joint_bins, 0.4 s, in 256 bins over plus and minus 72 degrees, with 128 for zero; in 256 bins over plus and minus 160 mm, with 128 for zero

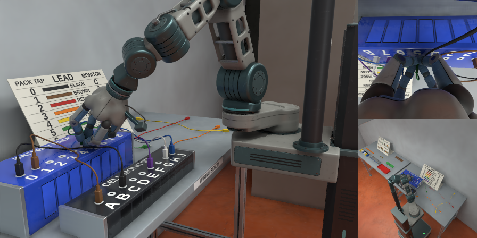R joints -62 -10 18 116 41 25 -1, 445 455 128, 62 1 -78, 51 75 42, 6, tips 0 -8 156, 9 0 157, 0 17 155, -17 0 155. Torso joints 594. Base. Camera -119 1043 360, 45 -87 -23, -89 -46 -1

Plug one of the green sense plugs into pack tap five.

135 131 129 117 113 146 122 0 128 128 128 128 128 128 128 128 128 128 128 128 128 128 128 128
